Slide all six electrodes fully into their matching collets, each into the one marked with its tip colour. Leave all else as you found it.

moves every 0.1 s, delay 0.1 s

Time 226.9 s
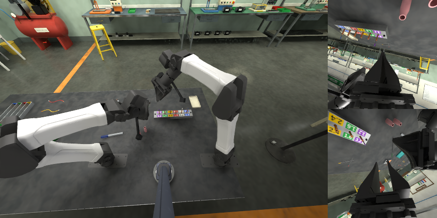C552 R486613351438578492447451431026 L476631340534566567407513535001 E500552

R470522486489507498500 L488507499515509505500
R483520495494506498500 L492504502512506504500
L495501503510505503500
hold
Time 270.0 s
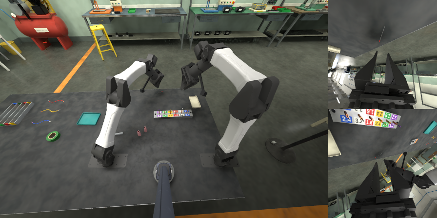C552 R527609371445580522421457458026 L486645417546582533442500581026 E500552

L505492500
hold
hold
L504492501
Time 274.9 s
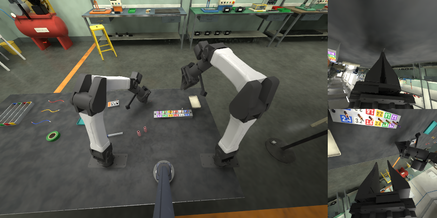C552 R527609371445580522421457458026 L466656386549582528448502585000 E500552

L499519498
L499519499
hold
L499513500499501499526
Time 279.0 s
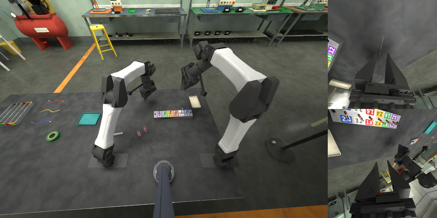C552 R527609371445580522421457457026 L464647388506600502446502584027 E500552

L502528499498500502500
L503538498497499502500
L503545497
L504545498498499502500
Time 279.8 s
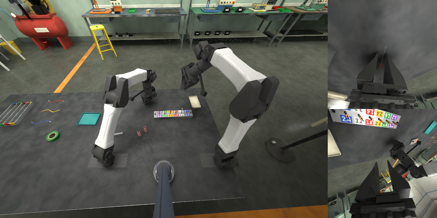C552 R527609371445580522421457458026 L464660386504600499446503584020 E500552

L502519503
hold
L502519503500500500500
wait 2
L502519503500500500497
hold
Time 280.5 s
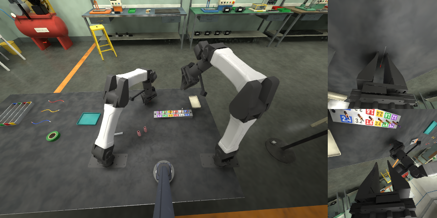C552 R527609371445580522421457458026 L464660386504600499446503584018 E500552

L502519503500500500497
hold
L502519503500500500497
hold
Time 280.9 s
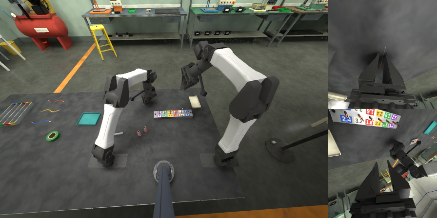C552 R527609371445580522421457458026 L464660386504600499446503584013 E500552

L502519503500500500497
hold
L502519503500500500497
hold
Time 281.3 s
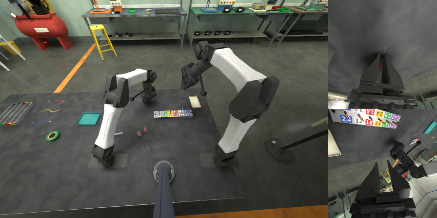C552 R527609371445580522421457457026 L464660386504600499445503584006 E500552

L502519503500500500497
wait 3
L502497503502500500500
L502479503503500500500
L501477502501499500500
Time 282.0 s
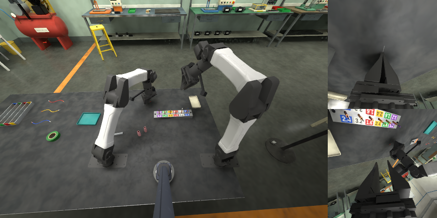C552 R527609371445580522421457458026 L464660386504600499445503584001 E500552

L501475500500499501500
L505461500504499500500
L509448496508499498500
L519441494515498496500
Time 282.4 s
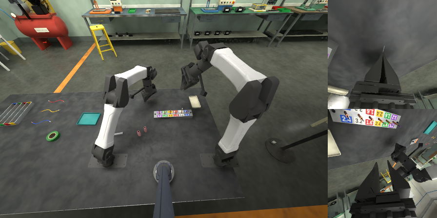C552 R527609371445580522421457457026 L465653387504600501445502583001 E500552

L530435495522497492500
L536440494526496490500
L536455494525495489500
L533471496523494488500
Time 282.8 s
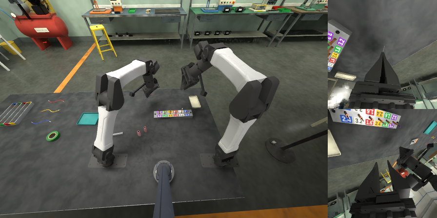C552 R527609371445580522421457457026 L473636383512597520444490583001 E500552

L531481498521493488500
L529482498521493486500
L530477497522493484500
L531472495522493482500
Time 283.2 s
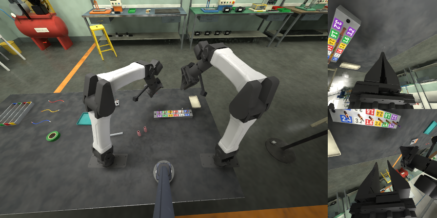C552 R527609371445580522421457458026 L480634379520592534440484579001 E500552

R498499499 L531469493522493481500
R488496496498498503500 L529469492522494480500
R476492493495495507500 L527472490520494479500
R461485490493491513500 L524474487519494479500
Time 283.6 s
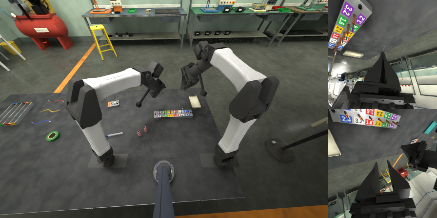C552 R526609371444580521421456457026 L488628374532581549435481574001 E500552

R448479488491488517500 L523474486518494478500
R441483488491487519500 L521474486517495478500
R441490489492489517500 L519475487515495479500
R453502490492493512500 L516476490513496480500
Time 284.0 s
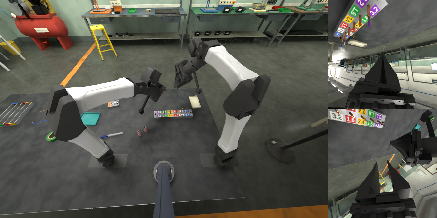C552 R512604369432572511433444451026 L492624367544568559430484570001 E500552

R467512495494497507500 L513479493511496483500
R480512500 L510482495509497486500
L508486497507497489500
R494509501498500501500
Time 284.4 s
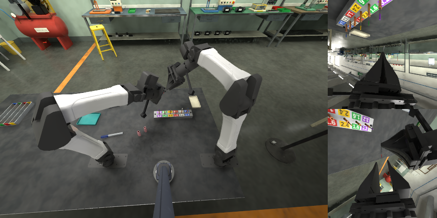C552 R505606367428569506437439451026 L495620364550558564427488568001 E500552

L504491500
hold
hold
hold
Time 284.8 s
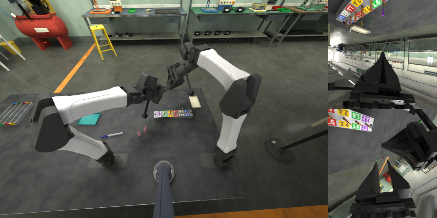C552 R504606368428569507437439451026 L496619364551555566426489567001 E500552

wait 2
R491511501498500499497
R485518502499501499496
R479524503499501498497
R476529503
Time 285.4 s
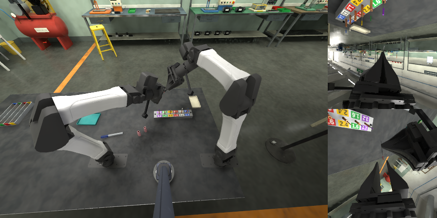C552 R503607368427568507438439451020 L496619364551555566426489567001 E500552

R479527505
R483522507
R489517507
hold
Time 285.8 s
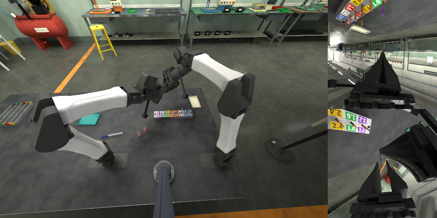C552 R497612367428569506438439451020 L496619364551555566426489567001 E500552

hold
R497511503499501499497
R498511502498501498496
R498512502498501498497
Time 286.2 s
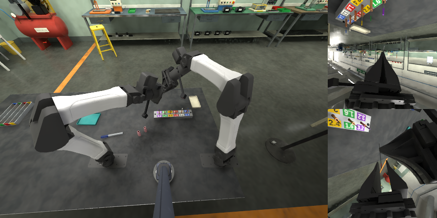C552 R496612368428569507438439451016 L496619364551555566426489567001 E500552

hold
R498511501498501498497
hold
R498511501498501498497
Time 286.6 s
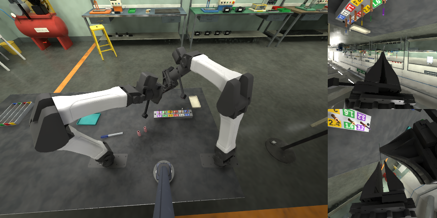C552 R496612368428569507437439451011 L496619364551555566426489567001 E500552

hold
R498511502498500498497
hold
hold
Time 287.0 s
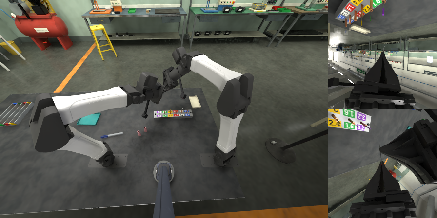C552 R496612369428569507437439451001 L496619364551555566426489567001 E500552

hold
hold
L501494499502500498525
hold
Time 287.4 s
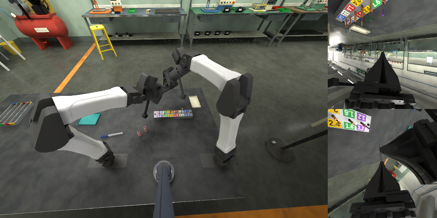C552 R496612368428569507437439451001 L496619364551555566426489566005 E500552

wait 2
R499507501
hold
R500506501 L499494497
R505501504501500498500 L493495489500499500500
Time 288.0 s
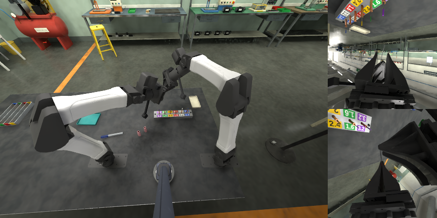C552 R496613369428569507437439451001 L496619364551555566426489567026 E500552

R512496505504499496500 L486496481498498501500
R517496497509496493500 L482502479492493502500
R521497489515492490500 L479511481486487503500
R524500486519490487500 L477522488481481505500
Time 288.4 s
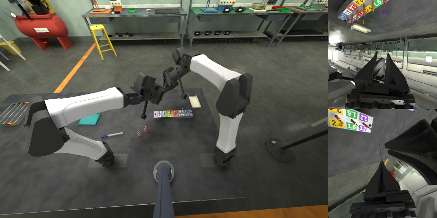C552 R498613369430571508436444448001 L493618361550556566424491565026 E500552

R526502485523488486500 L477528492478477505500
R526505488524487484500 L479528496478475505500
R526510491523487483500 L480529496479474505500
R528515495522487482500 L480528496480474505500
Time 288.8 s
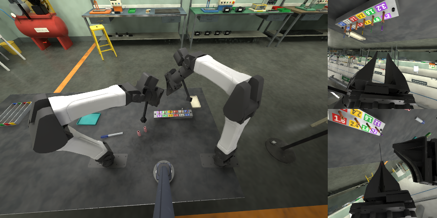C552 R505614363439578514437462433001 L488625359535570562414499551026 E500552

R530517496522487482500 L481524496483476505500
R530517497522487483500 L485518497487480504500
R528515497521487484500 L488512498490484503500
R522514500518489487500 L491507500
